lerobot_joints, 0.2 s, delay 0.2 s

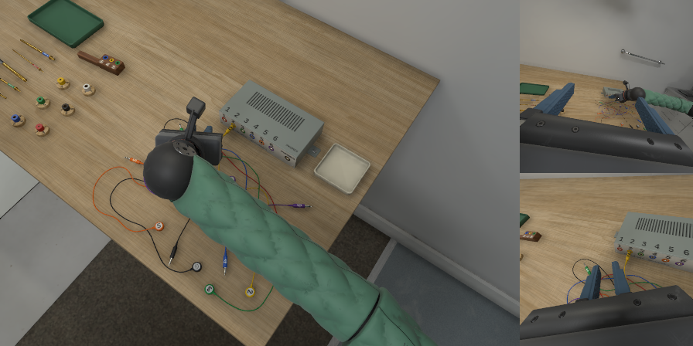R joints 70 48 -73 106 -147 70 64, 924 -244 72, 77 -4 -63, -5 -100 1, 21. L joints 42 40 -18 130 -118 54 15, 718 145 344, 67 -74 -8, -74 -67 5, 110. Torso joints 597. Camera 482 -369 734, 47 0 -88, 3 -100 1
{"right_j1.pos": 70.4, "right_j2.pos": 48.2, "right_j3.pos": -72.5, "right_j4.pos": 105.8, "right_j5.pos": -146.8, "right_j6.pos": 70.0, "right_j7.pos": 63.7, "right_grip.pos": 19, "left_j1.pos": 42.5, "left_j2.pos": 40.4, "left_j3.pos": -18.0, "left_j4.pos": 130.1, "left_j5.pos": -117.8, "left_j6.pos": 53.7, "left_j7.pos": 14.6, "left_grip.pos": 100, "t1.pos": 596.8}

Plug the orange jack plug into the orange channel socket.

{"right_j1.pos": 71.2, "right_j2.pos": 51.4, "right_j3.pos": -73.9, "right_j4.pos": 106.9, "right_j5.pos": -136.4, "right_j6.pos": 55.4, "right_j7.pos": 47.5, "right_grip.pos": 19, "left_j1.pos": 42.5, "left_j2.pos": 40.4, "left_j3.pos": -18.0, "left_j4.pos": 130.1, "left_j5.pos": -117.8, "left_j6.pos": 53.7, "left_j7.pos": 14.6, "left_grip.pos": 100, "t1.pos": 596.5}
